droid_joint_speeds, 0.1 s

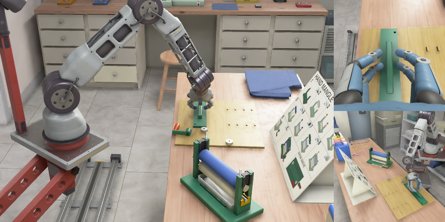R joints 33 44 107 75 38 -42, 873 -204 61, 53 36 -76, 56 -83 0, 28, tips 19 -22 146, 18 22 146, -18 23 147, -18 -23 147. Torso joints 404. Base. Camera -551 -1165 947, 68 55 -47, 63 -78 -1

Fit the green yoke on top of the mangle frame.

[-0.03, 0.06, 0.00, 0.10, -0.03, -0.10, 0.78, 0.000, 0.000, 0.000, 0.000, 0.000, 0.000, 0.000, 0.000, 0.000, 0.000, 0.000, 0.000, 0.000, 0.000, 0.000, 0.00]
